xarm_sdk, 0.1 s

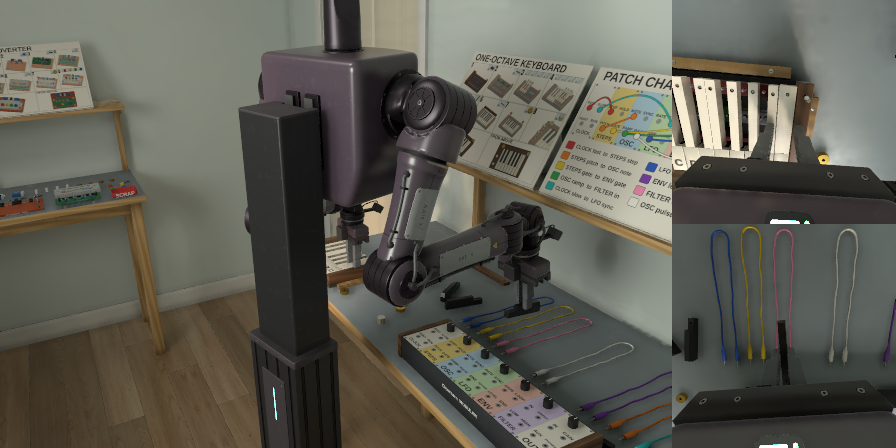R 357 -240 116, 13 -1 -99, -17 -99 -1, 10. L 321 298 51, 0 0 -100, -25 -97 0, 28. Base. Camera -737 -918 804, 59 72 -37, 76 -65 -4
right.set_servo_cartesian([356.8, -239.8, 115.6, -179.2, -7.3, -10.0])
right.set_gripper_position(76)
left.set_servo_cartesian([320.9, 298.2, 51.0, -180.0, 0.0, -14.6])
left.set_gripper_position(219)
base.move(0.0, 0.0, 0.0)

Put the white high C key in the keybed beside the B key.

right.set_servo_cartesian([357.0, -240.0, 115.6, -179.2, -7.3, -10.0])
right.set_gripper_position(2)
left.set_servo_cartesian([321.4, 297.8, 55.4, -179.9, 0.1, -14.5])
left.set_gripper_position(281)
base.move(0.1, 0.2, 0.0)
